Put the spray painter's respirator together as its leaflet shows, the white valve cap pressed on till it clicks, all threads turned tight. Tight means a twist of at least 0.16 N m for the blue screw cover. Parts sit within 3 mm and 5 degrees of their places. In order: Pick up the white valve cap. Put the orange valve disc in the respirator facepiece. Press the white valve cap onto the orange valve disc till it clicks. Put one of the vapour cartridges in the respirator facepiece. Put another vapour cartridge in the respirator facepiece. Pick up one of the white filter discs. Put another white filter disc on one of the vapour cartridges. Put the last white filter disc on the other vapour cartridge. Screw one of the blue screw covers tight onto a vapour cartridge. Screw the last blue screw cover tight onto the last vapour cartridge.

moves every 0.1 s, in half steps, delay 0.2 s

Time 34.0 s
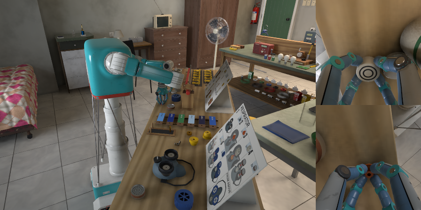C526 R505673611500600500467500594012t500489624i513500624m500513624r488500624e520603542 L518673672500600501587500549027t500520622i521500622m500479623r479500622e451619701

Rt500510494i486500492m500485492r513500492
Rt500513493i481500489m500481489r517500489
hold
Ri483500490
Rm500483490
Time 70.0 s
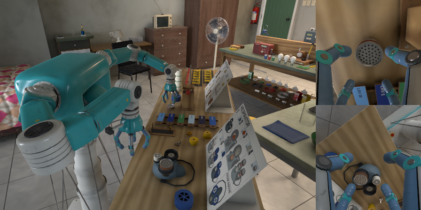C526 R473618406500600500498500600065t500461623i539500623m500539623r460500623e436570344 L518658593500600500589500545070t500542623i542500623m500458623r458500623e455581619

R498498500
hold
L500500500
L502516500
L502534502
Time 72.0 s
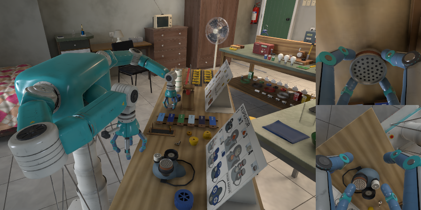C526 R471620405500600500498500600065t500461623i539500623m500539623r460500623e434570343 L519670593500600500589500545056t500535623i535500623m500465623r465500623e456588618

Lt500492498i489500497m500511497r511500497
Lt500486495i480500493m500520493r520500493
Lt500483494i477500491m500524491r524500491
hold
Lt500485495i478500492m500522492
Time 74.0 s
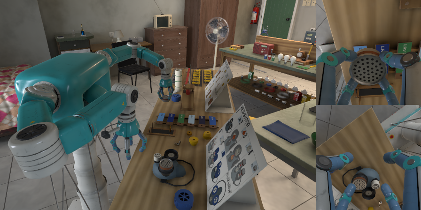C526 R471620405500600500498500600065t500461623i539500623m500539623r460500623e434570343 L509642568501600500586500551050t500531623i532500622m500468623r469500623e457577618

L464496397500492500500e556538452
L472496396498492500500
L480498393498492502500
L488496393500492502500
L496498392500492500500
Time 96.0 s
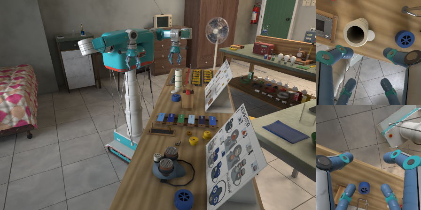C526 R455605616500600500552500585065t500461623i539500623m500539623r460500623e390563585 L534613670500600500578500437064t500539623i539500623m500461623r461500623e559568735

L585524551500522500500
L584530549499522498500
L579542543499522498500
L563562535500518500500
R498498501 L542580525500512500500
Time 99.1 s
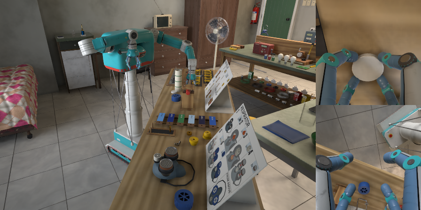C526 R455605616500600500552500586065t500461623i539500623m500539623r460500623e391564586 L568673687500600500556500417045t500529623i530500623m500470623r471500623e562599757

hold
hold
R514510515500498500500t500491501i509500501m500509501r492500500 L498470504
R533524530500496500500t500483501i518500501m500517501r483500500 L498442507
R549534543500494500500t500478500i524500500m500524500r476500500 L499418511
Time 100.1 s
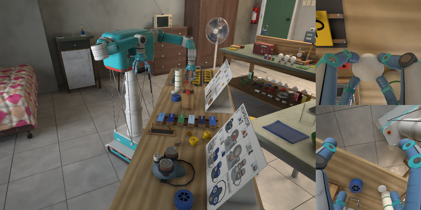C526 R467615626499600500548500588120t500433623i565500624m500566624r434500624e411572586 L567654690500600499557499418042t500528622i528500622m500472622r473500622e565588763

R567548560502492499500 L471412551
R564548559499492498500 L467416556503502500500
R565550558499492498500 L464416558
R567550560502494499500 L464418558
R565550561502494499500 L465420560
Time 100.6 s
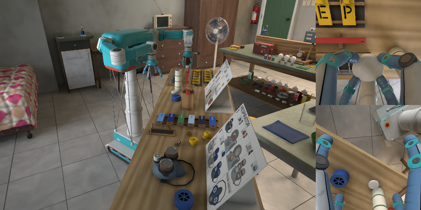C526 R488631644499600500540501592126t500427623i573500623m500573623r427500623e436582595 L560626703501600499556499417042t500528622i528500622m500472622r473500622e566575775

R564550559499492498500 L465420560e484450551
R565550558499492498500 L466422557e480448546
R563554555500492497500 L468426553
R551566546502494499500 L475440542
R538574536 L481458530
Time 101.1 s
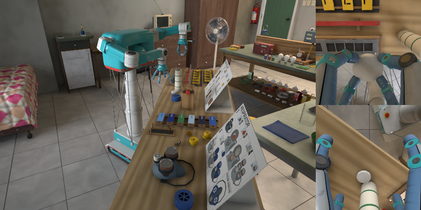C526 R507646660499600500533501594126t500427623i573500623m500573623r427500623e454590611 L550604719500600499556499417042t500528622i528500622m500472622r473500622e562561790

R523566520500498497500 L489476516
R509552508
R500530503
hold
R498496501500500500500
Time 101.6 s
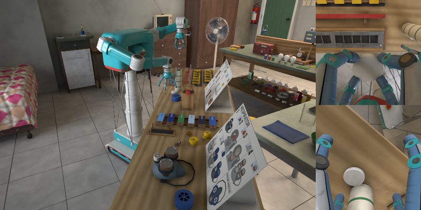C526 R516664668500600500530500595126t500427623i573500623m500573623r427500623e460600623 L546595726500600499556500417042t500528622i528500622m500472622r473500622e559556796

hold
R501498502
R512508503500502500500
R522518506500506500500
R519522505
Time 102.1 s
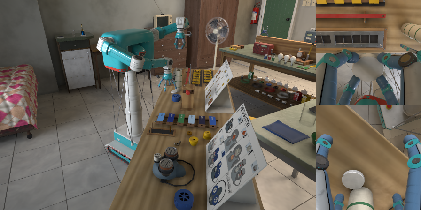C526 R516665668500600500530500595126t500427623i573500623m500573623r427500623e460600624 L546595725500600500556500417042t500528622i528500622m500472622r473500622e559556796

R512524503500502500500
R506522501
R501520502
R498512501
hold
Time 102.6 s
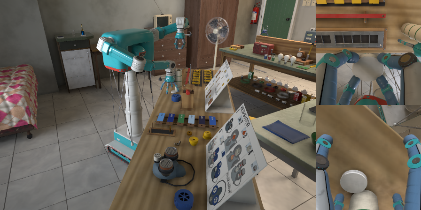C526 R520672669500600500532500595126t500427623i573500623m500573623r427500623e462603629 L546595725500600500556500417042t500528622i528500622m500472622r473500622e559556796

hold
Rt500505500i495500500m500496500r504500500
Rt500513500i488500500m500488500r512500500
Rt500513500i488500500m500488500r512500500
Rt500510500i489500500m500490500r511500500
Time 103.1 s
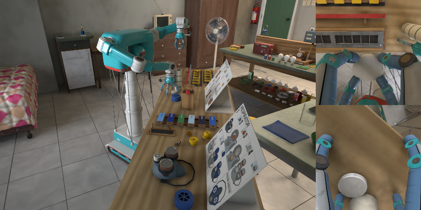C526 R520674669500600500532500595126t500428623i571500623m500571623r428500623e462604629 L546595725500600500556500417042t500528622i528500622m500472622r473500622e559556796

Rt500506500i489500500m500489500r511500500
Rt500504500i489500500m500489500r511500500
Rt500504500i489500500m500489500r511500500
Rt500505500i496500500m500496500r504500500
Rt500507500i496500500m500496500r504500500
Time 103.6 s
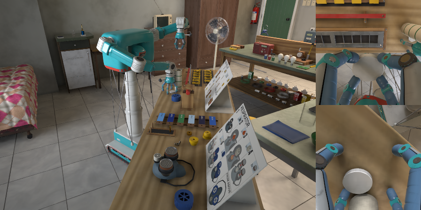C526 R520674669500600500532500595096t500444623i553500623m500553624r446500623e462604629 L546595725500600500556500417042t500528622i528500622m500472622r473500622e559556796

Rt500501501i498500500m500499500r502500500
Rt500502500i490500499m500490499r510500499
Rt500507500i483500498m500483498r518500498
Rt500512499i482500497m500481497r520500497
Rt500503500i507500501m500506501r495500501
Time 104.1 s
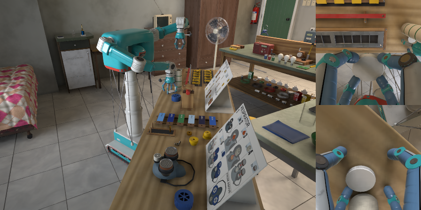C526 R520674669500600500532500595085t500449624i546500623m500547624r452500623e462604629 L546595725500600500556500417042t500528622i528500622m500472622r473500622e559556796

Rt500498500m500512501
Ri513500501m500513501
Rr492500500
hold
Rr496500500
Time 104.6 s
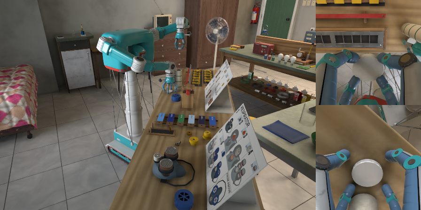C526 R520673669500600500532500595075t500455623i544500623m500543623r458500623e462604629 L546595726500600500556500417042t500528622i528500622m500472622r473500622e559556796

Rr497500500
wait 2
Rt500508500i491500500m500492500r508500500
Rt500512500i488500500m500488500r512500500
Rt500512500i488500500m500488500r512500500
Rt500512500i488500500m500488500r512500500
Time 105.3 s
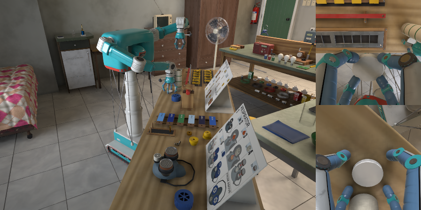C526 R520674669500600500532500595071t500458623i542500623m500542623r455500623e462604629 L546595725500600500556500417042t500528622i528500622m500472622r473500622e559556796

Rt500506500i495500500m500495500r512500500
Rt500505500i495500500m500495500r505500500
Ri496500500m500496500r505500500
Rt500505498i494500498m500494498r505500498
Rt500509497i489500496m500488496r512500496
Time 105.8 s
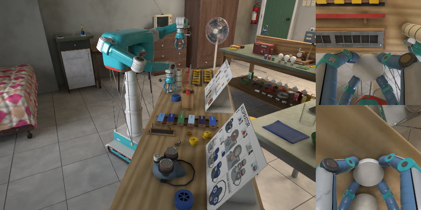C526 R520673669500600500532500595045t500471624i529500623m500530623r470500623e462604629 L546595725500600500556500417042t500528622i528500622m500472622r473500622e559556796

Rt500512495i485500494m500484494r515500494
Rt500511496i486500495
hold
Rt500511496i485500495m500484494r515500495
hold
hold
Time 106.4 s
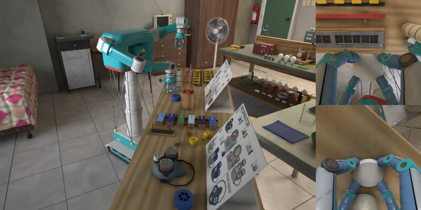C526 R520674669500600500532500595042t500473623i527500622m500528623r472500622e462604629 L546595725500600500556500417042t500528622i528500622m500472622r473500622e559556796

R490472497e501482484
R481446492
R473432485
R466428476 Li485499495m499515495r515499495
R459428461
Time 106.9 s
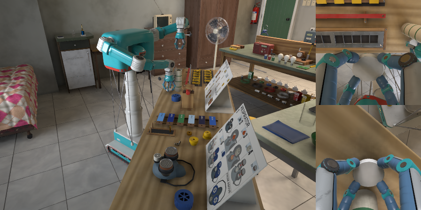C526 R519668668500600500533500595042t500473623i527500622m500528623r472500622e461601626 L546595726500600500556500417042t500528622i528500622m500472622r473500622e559556796

R454430444
R451436434 Li484499495m499515495r514499495
R449440431 Li484499495m499515495r514499495
R449440431498500501500 Li484499495m499515495r514499495
R450440430 Li485499494m499515495r515499495
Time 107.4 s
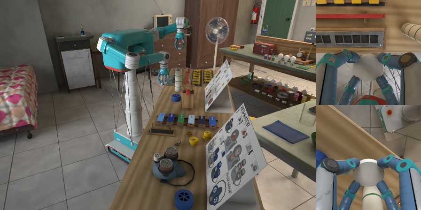C526 R507649656500600500533500594042t500473623i527500622m500528623r472500622e452592609 L546595725500600500556500417042t500528622i528500622m500472622r473500622e559556796

R452444431
R455448436e438462457 Li484499494m499515495r514499495
R464456450 Li485499494m499515495r515499495
R473468465
R486482483
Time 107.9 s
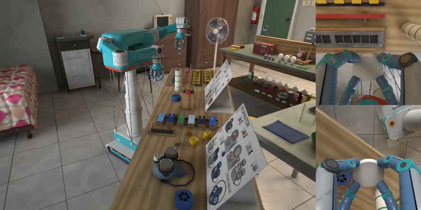C526 R494634636500600500533500594042t500473623i527500622m500528623r472500622e435582594 L546595725500600500556500417042t500528622i528500622m500472623r473500623e559556796

Li485499495m499515495r515499495
R500498500 Li485499495m499515495r515499495
Li485499495m499515495r515499495
Li484499494m499515495r515499495
Li484499494m499515495r515499495
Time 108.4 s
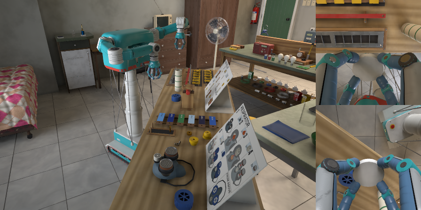C526 R491630631500600500533500594042t500473623i527500622m500528623r472500622e430579592 L546595725500600500556500417042t500528622i528500622m500472623r473500623e559556796

R500498503 Li484499494m499515495r515499495 B500499498
Li484499494m499515495r515499495 B500499492
Li484499494m499515495r515499495 B500499481
Li484499494m499515494r515499494 B500499471
R496496501 Li484499494m499515494r515499494 B500498463
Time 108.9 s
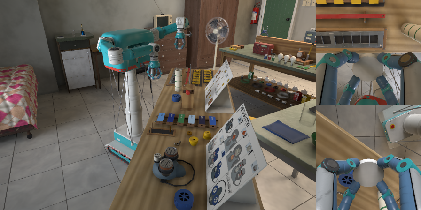C526 R490630631500600500533500594042t500473623i527500622m500528623r472500622e430579592 L546595725500600500556500417042t500528622i528500622m500472623r473500623e560556795

Li484499494m499515495r515499495 B499497456
R499498499 Li484499494m499515495r514499495 B499496448
L499498499i484499494m499515495r514499495 B499494440
R499498499 Li484499494m499515495r515499495 B499492437
Li484499494m499515495r515499495 B499490432
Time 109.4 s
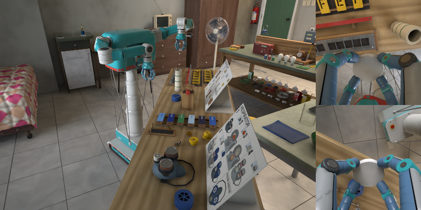C526 R477630625500600500547500588042t500473623i527500622m500528623r472500622e411579595 L547595709500600500543500410042t500528622i528500622m500472623r473500623e571556776

Li484499494m499515495r515499495 B498488429
Li484499494m499515495r515499495 B498485427
R499498502 Li484499494m499515495r515499495 B498483424
Li484499494m499515495r515499495 B499480425
Li484499494m499515495r515499495 B499477426
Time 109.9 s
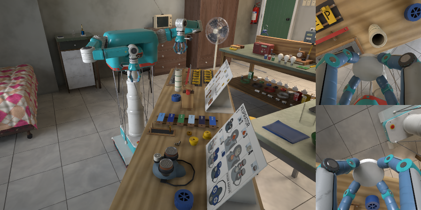C526 R452630618500600500569500572042t500473623i527500622m500528623r472500622e381579607 L542595680500600500517500401042t500528622i528500622m500472623r473500623e583556738

Li484499494m499515495r515499495 B499475429
R499496502 L499496502i484499494m499515495r515499495 B500472430
Li484499494m499515495r515499495 B501470431
L498498500i484499494m499515495r515499495 B502467436
Li484499494m499515495r515499495 B504465440
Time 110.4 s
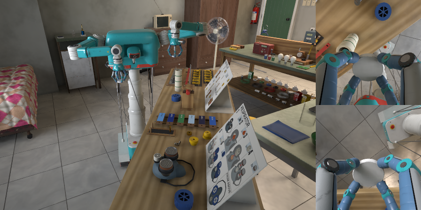C526 R425630619500600500587500550042t500473623i527500622m500528623r472500622e353579628 L528595653499600500488500401042t500528622i528500622m500472623r473500623e584556697

R500498500 Li484499494m499515495r515499495 B506463452
Li484499494m499515495r515499495 B506461471
L502498502i484499494m499515495r515498495 B505460484
R506496504 Li484499494m499515495r515498495 B503459486
Li484498494m499515495r515498495 B503458489
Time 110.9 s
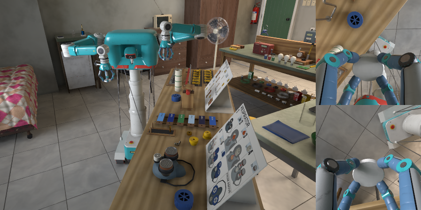C526 R403630623500600500596500529042t500473623i527500622m500528623r472500622e336579649 L511595633500600500466500406042t500528622i528500622m500472623r473500623e576556664

L500496504i484498494m499515495r515498495 B503458490
Li484498494m498515495r515498495 B505458499
Li484498494m498515495r515498495 B509457502
Li484498494m498515495r515498494 B514457513
Li484498494m498515495r515498494 B519457519
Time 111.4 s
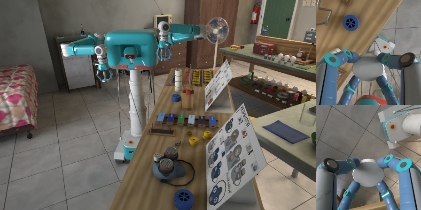C526 R399630625500600500597500523042t500473623i527500622m500528623r472500622e333579654 L508595629499600500461500408042t500528622i528500622m500472623r473500623e574556656

R502496502 Li484498494m498515495r515498495 B524457521
Li484498494m498515495r515498495 B529457522
Li484498494m498515495r515498495 B533458522
Li484498494m498515495r515498495 B538459522
Li484498494m498515495r515498495 B543460523
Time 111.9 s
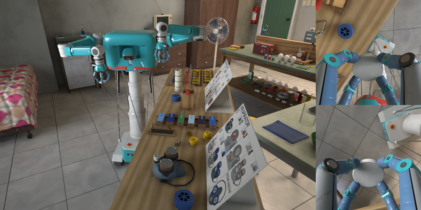C526 R396630615500600500598500522042t500473623i527500622m500528623r472500622e330579645 L505595618499600500459500409042t500528622i528500622m500472623r473500623e571556643

Li484498494m498515495r515498495 B547460523
Li484498494m498515495r515498494 B551461523
R500498500 Li484498494m498515495r515498494 B555462523
Li484498494m498515495r515498495 B559463523
Li484498494m498515495r515498495 B562464523
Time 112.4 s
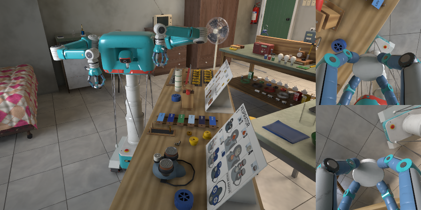C526 R392630592500600500598500522042t500473623i527500622m500528623r472500622e327579622 L501595594499600500459500409042t500528622i528500622m500472623r473500623e568556620

Li484498494m498515495r515498495 B565466523
L502498502i484498494m498515495r515498495 B568467523
Li484498494m498515495r515498495 B571468523
Li484498494m498515495r515498495 B572469523
Li484498494m498515495r515498494 B573471523
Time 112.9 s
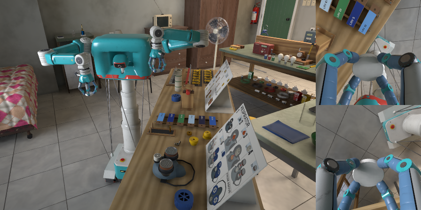C526 R387630559500600500598500522042t500473623i527500622m500528623r472500622e321579589 L496595561500600500459500409042t500528622i528500622m500472623r473500623e562556587

Li484498494m498515495r515498494 B575472523
Li484498494m498515495r515498494 B576473524
Rm499484494r514500495 Li484498494m498515495r515498495 B576475524
Li484498494m498515495r515498495 B577476524
Li484498494m498515495r515498495 B577477524
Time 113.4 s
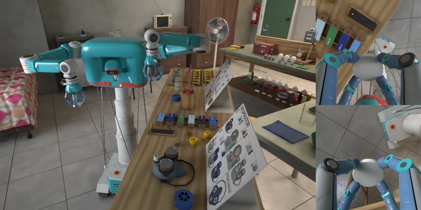C526 R381630524500600500598500522042t500473623i527500622m500528623r472500622e315579550 L491595526499600500459500409042t500528622i528500622m500472623r473500623e556556548

Li484498494m498515495r515498495 B576479524
Rm499484494 Li484498494m498515495r515498495 B574480524
Rm499484494 Li484498494m498515495r515498495 B573481524
Rm499484494 Li484498494m498515495r515498494 B571482524
Rm499484494 Li484498494m498515495r515498494 B569484524
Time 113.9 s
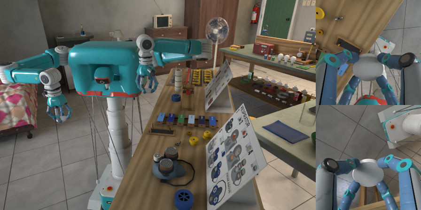C526 R374630480500600500598500522042t500473623i527500622m500528623r472500622e309579510 L484595482500600500459500409042t500528622i528500622m500472623r473500623e550556508

R502498502m499484494 Li484498494m498515495r515498494 B566485524
Rm499484494 Li484498494m498515495r515498495 B563486524
Rm499484494 Li484498494m498515495r515498495 B560487524
Rm499484494 Li484498494m498515495r515498495 B557488524
Rm499484494 Li484498494m498515495r515498495 B553489524
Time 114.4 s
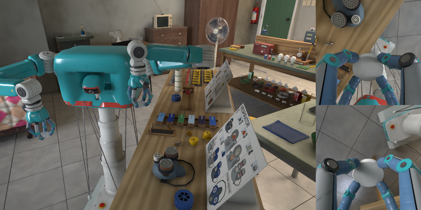C526 R369630445500600500598500522042t500473623i527500622m500528623r472500622e304579475 L478595447500600500459500409042t500528622i528500622m500472623r473500623e545556473

Rm499483494 Li484498494m498515495r515498494 B549489524
Rm499483494 Li484498494m498515495r515498494 B545490524
Rm499484494 Li484498494m498515495r515498494 B540491524
Rm499484494 Li484498494m498515495r515498495 B535491524
Rm499484494 Li484498494m498515495r515498495 B531492524
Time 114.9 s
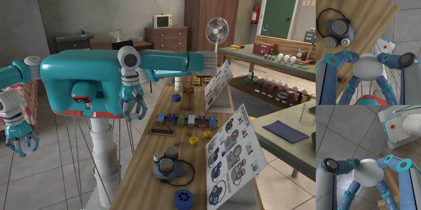C526 R365630418500600500598500522042t500473623i527500622m500528623r472500622e300579449 L474595421500600500459500409042t500528622i528500622m500472623r473500623e541556447

Rm499484494 Li484498494m498515495r515498495 B526492524
Rm499484494 Li484498494m498515495r515498494 B520492524
Rm499484494 Li484498494m498515495r515498494 B515493524
Rm499484494 L503496506i484498494m498515495r515498494 B510493521
Rm498484494 Li484498494m498515495r515498495 B505494516
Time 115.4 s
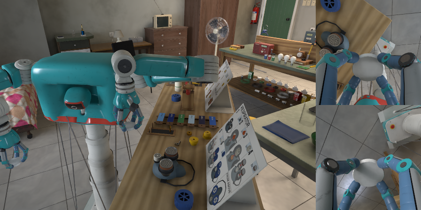C526 R363630404500600500598500522042t500473623i527500622m500528623r472500622e298579434 L472595407500600500460500408042t500528622i528500622m500472623r473500623e539556433

Rm498484494 Li484498494m498515495r515498495 B502494513
Rm498484494 Li484498494m498515495r515498495 B502495513
Rm498484494 Li484498494m498515495r515498494 B502496518
Rm498484494 Li484498494m498515495r515498494 B502496527
Rm498484494 Li484498494m498515495r515498494 B502497533
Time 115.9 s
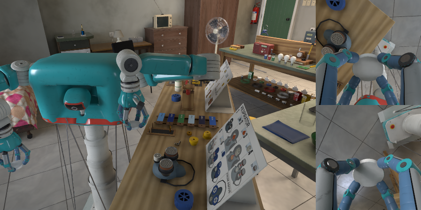C526 R367630400500600500596500527042t500473623i527500622m500528623r472500622e300579426 L476595409499600500465500406042t500528622i528500622m500472623r473500623e541556439

Rm498483494 Li484498494m498515495r515498495 B502498539
Rm498483494 Li484498494m498515495r515498495 B502499545
R502498500m498484494 Lt500491497i484498494m498515495r515498495 B502500552
Rm498484494 Li484498494m498515495r515498494 B502502557
Rm498484494 L502498502i484498494m498515495r515498494 B501504561
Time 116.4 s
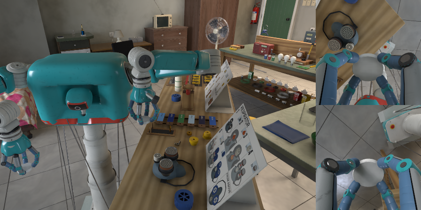C526 R379630395500600500592500540042t500473623i527500622m500528623r472500622e309579413 L486595419500600500477500403042t500528622i528500622m500472623r473500623e546556457

Rm498483494 Li484498494m498515495r515498494 B501506566
Rm498483494 Li484498494m498515494r515498494 B502508570
R502498501m498484494 L502498501500498500500i484498494m498515495r515498495 B502510573
Rm498484494 Li484498494m498515495r515498495 B501512575
Rm498484494 Li484498494m498515495r515498494 B500515576
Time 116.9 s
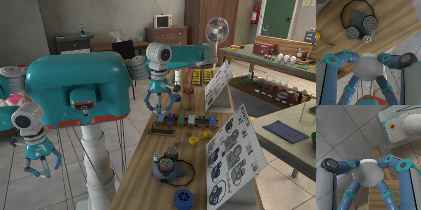C526 R402630391500600500579500561042t500473623i527500622m500528623r472500622e330579390 L500595439500600500501500400042t500528622i528500622m500472623r473500623e550556490

Rm498483494 Li484498494m498515495r515498494 B500518576
Rm498483494 Li484498494m498515495r515498494 B500520575
Rm498483494 Li484498494m498515495r515498495 B500523574
R500498500m498484494 Li484498494m498515495r515498495 B500526574
Rm498484494 Li484498494m498515495r515498494 B500529577
